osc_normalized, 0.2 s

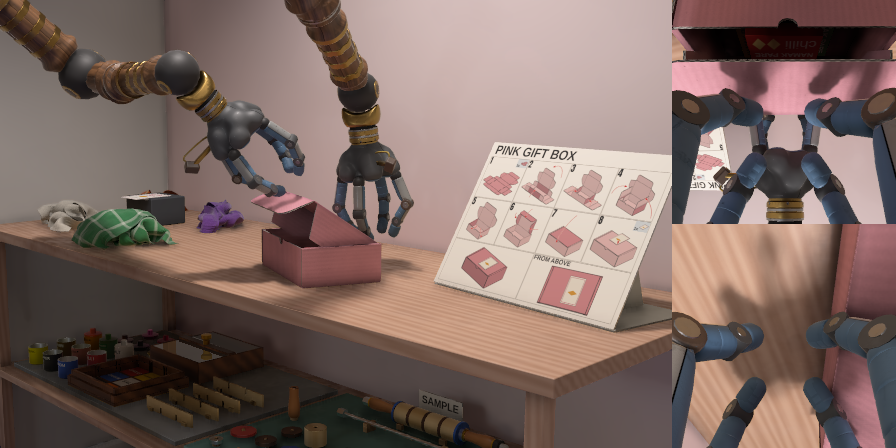R 863 -174 83, 14 -2 -99, -55 83 -10, 57, tips 0 -37 179, 39 1 180, 1 39 179, -38 0 179. L 666 -135 197, 70 -15 -70, -34 80 -50, 55, tips 0 38 179, 37 0 178, 0 -37 179, -37 0 179. Base. Camera -233 -1665 373, 55 82 -15, 83 -56 0

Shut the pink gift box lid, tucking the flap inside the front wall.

[0.003, -0.001, 0.001, 0.000, 0.000, 0.000, 0.39, 0.000, 0.000, 0.000, -0.004, -0.009, -0.004, -0.006, -0.007, 0.000, 0.000, 0.000, 0.000, 0.012, 0.001, 0.002, 0.000, 0.000, 0.000, 0.41, 0.000, 0.000, 0.000, 0.000, 0.000, 0.000, 0.000, 0.000, 0.000, 0.000, 0.000, 0.000, 0.000, 0.000, 0.000]
